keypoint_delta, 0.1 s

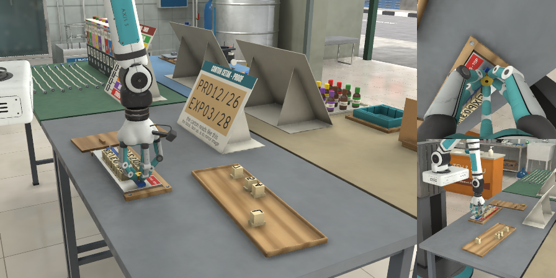R -177 480 1077, 0 100 0, -98 0 -18, 21, tips 0 -17 146, 17 -5 146, 11 15 146, -11 16 146, -17 -6 146. Base. Camera 530, 0 34 94, 100 0 0

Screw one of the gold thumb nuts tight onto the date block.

R500504499487500498515500504t500516491i479509486m488479485r512478485l522510485 B500500500
